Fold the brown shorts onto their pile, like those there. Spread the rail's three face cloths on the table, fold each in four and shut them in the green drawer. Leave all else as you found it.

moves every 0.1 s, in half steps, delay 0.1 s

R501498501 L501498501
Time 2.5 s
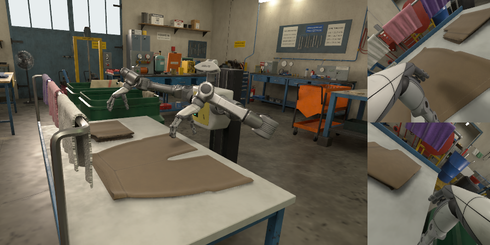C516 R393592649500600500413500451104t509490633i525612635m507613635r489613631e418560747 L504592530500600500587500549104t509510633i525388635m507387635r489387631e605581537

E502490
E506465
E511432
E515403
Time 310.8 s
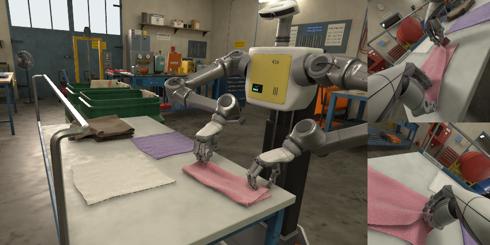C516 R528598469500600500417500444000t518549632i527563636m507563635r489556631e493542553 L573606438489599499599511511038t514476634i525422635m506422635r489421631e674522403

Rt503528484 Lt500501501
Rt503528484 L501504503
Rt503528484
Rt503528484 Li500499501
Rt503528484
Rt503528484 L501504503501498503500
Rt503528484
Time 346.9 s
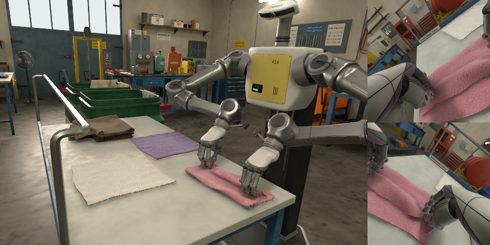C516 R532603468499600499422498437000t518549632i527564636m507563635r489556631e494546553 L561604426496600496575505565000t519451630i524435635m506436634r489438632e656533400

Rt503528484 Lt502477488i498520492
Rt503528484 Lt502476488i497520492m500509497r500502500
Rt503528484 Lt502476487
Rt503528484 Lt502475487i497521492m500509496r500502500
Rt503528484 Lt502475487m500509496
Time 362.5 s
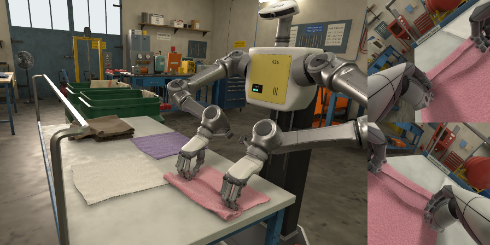C516 R513607450499600499421498438004t518547630i524566634m506568634r489567631e496544547 L544607411498600499579502562004t518454630i524435634m506434634r489434632e646533399

R501506503t498494503m500500501r500498500 L503508504t498506502m500500501r500502500
Rt498495502r500499500 Lt498505502r500501500
R501504503t498492502i501503501m500502501r500502500 Lt499508502i501497501m501498501r500497500
Rt499494502r500502500 Lt499505502r500498500
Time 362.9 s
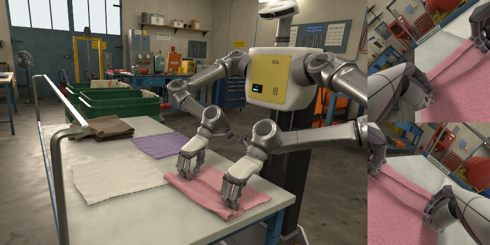C516 R513606450499600499421498438008t517542632i524565634m506568634r489565632e497544547 L544607411498600499579503562008t517459632i524436634m506434634r489436632e646533399

R501506503t499499500i501501500m500500501r500498500 L504508502t499499500i501500500m500499500r500501500
Rt500505499i500498500m500499500 Lt500496499i500502499m500501500
Rt500506499 L503506504t500496499
R501504503t501514496i499493498m500496499 Lt501488496i499506498m500503499
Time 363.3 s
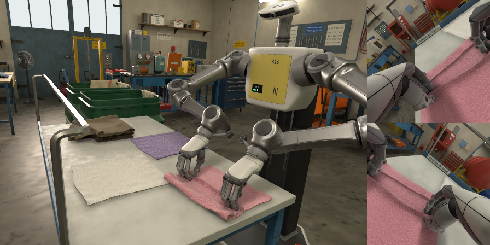C516 R513606450499600499421498438008t517542633i525565634m506568634r489564632e497544547 L544607411498600499579502562007t517459632i525436634m506434634r489437632e646533399

Rt502521491i498487496m500493498 Lt502480492i498511497m500505499
Rt503527486i498483493m500491497r500499500 Lt503473487i498515494m500507497
R500504504t503527486i498482493m500491497 L504506502t502474487i498515494m499508497r500501500
Rt503527486r500498500 Lt503474486i498516493m499508497r500502500
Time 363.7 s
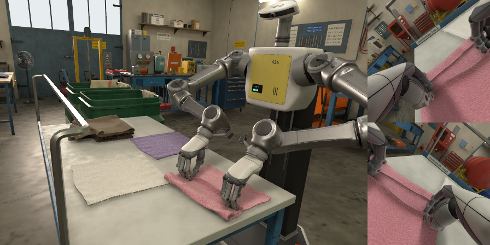C516 R513606450499600499421498438001t518547631i524563634m506564634r489563631e497544547 L544607411498600499579502562001t518454631i524438633m507436633r489437632e646533399

Rt503527486 Lt503474486
Rt503527486i497482493m499491497r500498500 Lt503473486i498517493m500508497r500502500
R501506503t503527485 Lt503473486m500508497
Rt503527485i497481492 Lt503473486
Rt503528485m500491496r500499500 Lt503473486
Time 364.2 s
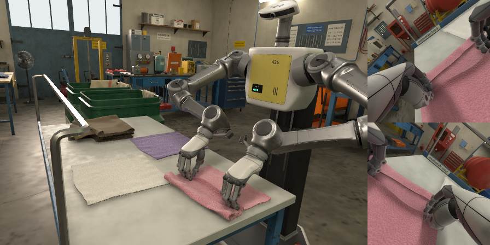C516 R513606450499600498421498438000t518548632i524563635m506564634r489561632e497544547 L544607411498600499579502562000t518454631i524438634m506437633r489440632e646533399

Rt503528485 Lt503473486i498518493m500509497r500501500
Rt503528485 Lt503473486
R498506504t503528485i498480492 Lt503473486
Rt503528485m500491496 Lt503472486i498518493r500501500
Rt503528485 Lt503472485m500509496
R500500504500506500500t503528485 L504500502499504497500t503471485i498519492
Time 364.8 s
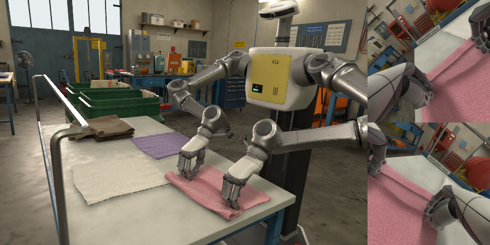C516 R514606449499600498422498438000t518548632i523563635m506563634r489560631e497544547 L544607411498600499579502562000t518454632i524438634m506438634r489441632e646533399

R500490504502514501500t503528485r500499500 L504492502500512496500t503471485r500501500
R502480505503514499500t503528485 L501482503502512496500t503471485
R503472506t503528485 L502472505t503471485m500510496
R505466507t503528485 L502464505t503471485
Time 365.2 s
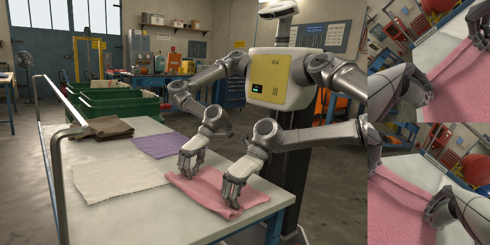C516 R514604450499600499417499444000t518548632i523563635m507563634r489559632e497544546 L544605411500600500582500557000t518454632i524438634m506438634r489442632e647530398

R506462510t503528485 L502462508t503471485
R508460511501500498500t503528485e492476498 L502460508501500498500t503471485i498520492r500501500
R508458511t503528485 L504458509t503471485
R509456512501500498500t503528485 L504456509502500496500t503470484
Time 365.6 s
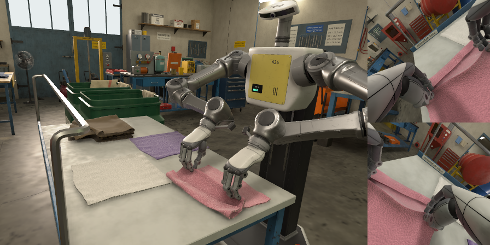C516 R515596452500600500417500444000t518548632i523563635m507563634r489559631e495539546 L544597413500600500583500556000t518454632i526439635m507438635r489442632e647525397

R510456515504500497500t503528485 L507454513t504470484m499511496r500501500
R511452517504500497500t503528485 L508450515502500496500t504469484m499512495
R514450521502500496500t503528485 L510450519502500496500t504469484
R516452525503500495500t503528484e489476503 L509452521503500495500t504469484i494519492e494464494
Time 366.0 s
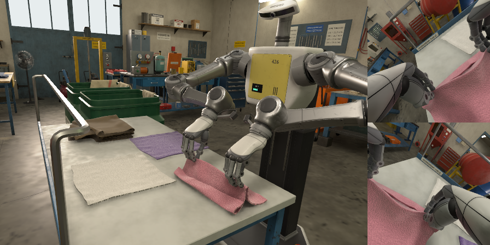C516 R517587454501600501417502444000t518548632i523563635m507563634r489559631e493536547 L546587415502600501582498557000t518454632i527440635m506438635r489443632e648519396

R518456526505500496500t503528484e490476501 L511454522504500493500t504469484r500501500
R518458526505500496500t503528485e493480501 L513458523504500493500t504469483i495520491m500511495
R518462526506500494500t503528485e495486502 L514462524503502495500t504469483i497522490
R518466526504500493500t503528485e494486503 L517468523504500493500t504469483
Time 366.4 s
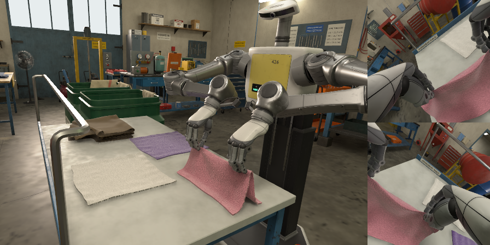C516 R521578459505600503417506444000t518548632i523563635m507563634r489559631e491532548 L548579419506600504582493557000t518453632i527439635m506440635r489444632e648512396

R520472527506500494500t503528484m499491496 L518472526504500493500t504469483m500511495r500501500
R520476527506500494500t503528484 L517474527504500493500t504470483
R518480526506500494500t503528484e495482502 L517476527504500493500t504469483i501523490
R517482523504500493500t503528485e492470502 L518482526504500493500t504469483
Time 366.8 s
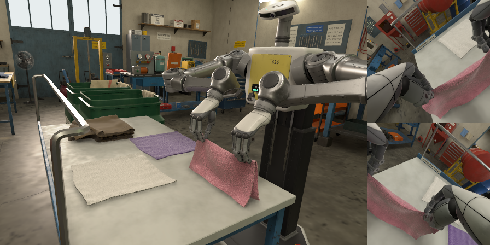C516 R525573464509599506418511444000t518548632i523563635m506562634r489559631e490529549 L552573424510599506582488556000t518453632i520438635m506442634r489445632e648508395

R517484523504500493500t503528485e488464505 L517486523504500493500t504469483
R514488521506500494500t503528485e492470502 L515488519506500494500t504470483
R513490518505500496500t503529485e493472501 L511490517t504470483
R508492511t503529485e495480502 L508492514502500496500t504470483
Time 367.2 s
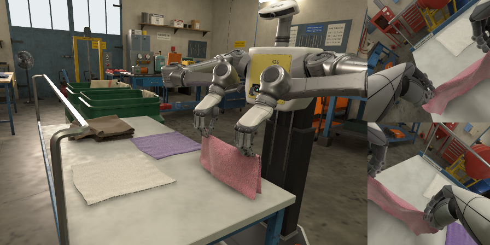C516 R528570469513599510418516445000t518548632i523563635m506562634r489559631e488522549 L556570428514599510581483556000t518452632i526439635m507440635r489445632e648506395

Rt503529484i499479491 Lt504470483
R501498503t503529484m500491496 Lt504470483
Rt503529484r500499500 Lt504470483
Rt503529484 Lt504470483
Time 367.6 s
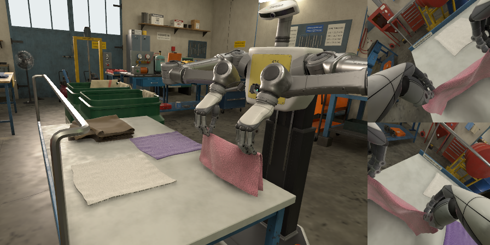C516 R529570469514599510418517445000t518548632i523564635m506562634r489559631e488521549 L556570429516598510581482556000t518452632i526439635m507440635r489445632e648505395

Rt503529484 Lt504470483
Rt503529484 Lt504470483
Rt503529484 Lt504470483
Rt503529484 Lt504470483
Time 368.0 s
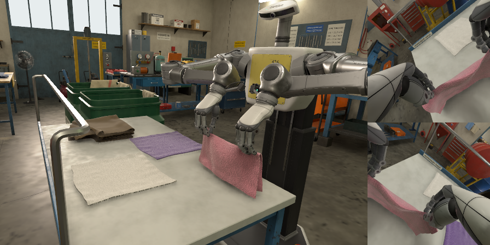C516 R529570469514598510418517445000t518548632i523564635m506562634r489558631e488521549 L556570429516598510581481556000t518452632i526439635m507440635r489445632e648505395

Rt503529484 Lt504470483
Rt503529484 Lt504470483
Rt503529484 Lt504470483
Rt503529484 Lt504470483
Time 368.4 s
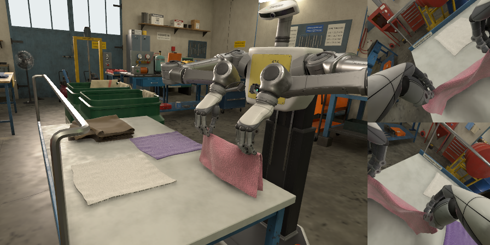C516 R529570469514598510418517445000t518548632i523564635m506562634r489558631e488521549 L556570429516598510581481556000t518452632i526439635m507440635r489445632e648505395

Rt503529484 Lt504470483
Rt503529484 Lt504470483
Rt503529484 Lt504470483
Rt503529484 Lt504470483
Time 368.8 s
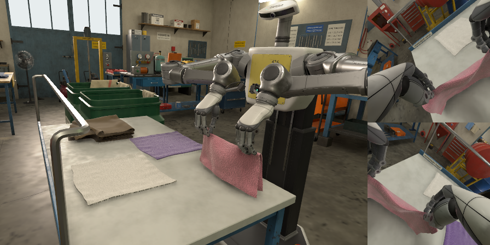C516 R529570469514598510418517445000t518548632i523564635m506562634r489558631e488521549 L556570429516598510581481556000t518452632i526439635m507440635r489445632e648505395

Rt503529484 Lt504470483
Rt503529484 Lt504470483
Rt503529484 Lt504470483
Rt503529484 Lt504470483
R501500503501500498500t503529484 L499500502t504470483
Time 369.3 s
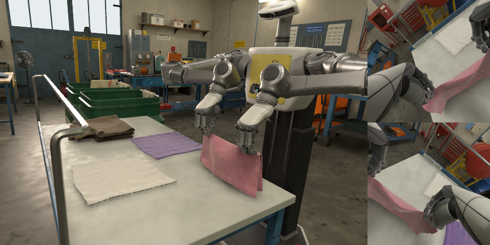C516 R529570469514598510418517445000t518548632i523564635m506562634r489558631e488521549 L556570429516598510581481556000t518452632i526439635m507440635r489445632e648505395

R497506501500502496500t503529484 L496506500503502499500t504470483
R492512498502502492500t503529484 L492512498504504497500t504470483
R488516498505502491500t503529484 L488514498505502496500t504470483
R487518495505500491500t503529484 L487518495504500493500t504470483
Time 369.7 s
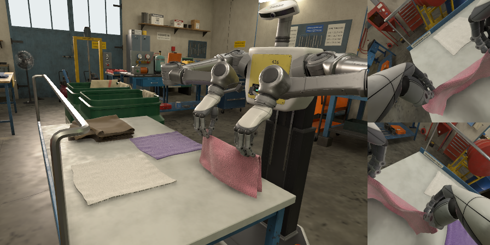C516 R528572469519597512419522446000t518548632i523564635m506562634r489558631e488523550 L555572429518598512581479554000t518452632i526439635m507440635r489445632e646507395

R485522494505500491500t503529484 L485520494506500489500t504470483
R483524493506500489500t503529484 L484522491507500490500t504470483
R481524492507500488500t503529484 L481524490508500489500t504470483
R481526490507500488500t503529484 L479528489507500488500t504470483
